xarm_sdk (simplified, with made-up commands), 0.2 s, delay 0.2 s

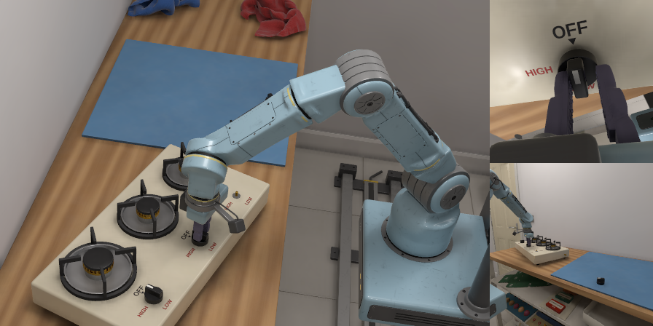R 547 203 103, 1 1 -100, -35 -94 -1, 21. Base. Camera 428 1342 1252, 3 -77 -64, -99 -12 9
arm.set_servo_cartesian([546.7, 202.9, 103.2, -179.3, -0.5, -20.2])
arm.set_gripper_position(244)
base.move(0.0, 0.0, 0.0)

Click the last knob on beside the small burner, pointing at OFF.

arm.set_servo_cartesian([546.8, 202.5, 126.2, -179.3, -0.6, -19.7])
